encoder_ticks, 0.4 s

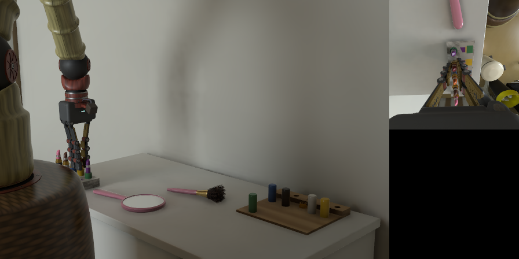R joints -45 32 33 76 0 38 -45, 484 449 66, 0 0 -100, -100 0 0, 14. Torso joints 248. Base. Camera -308 -874 477, 67 71 -21, 73 -69 -1
1539,2412,2429,2909,2044,2484,1533,14,248,0,0,2048

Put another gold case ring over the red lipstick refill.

1539,2412,2429,2909,2045,2484,1533,28,248,0,0,2048
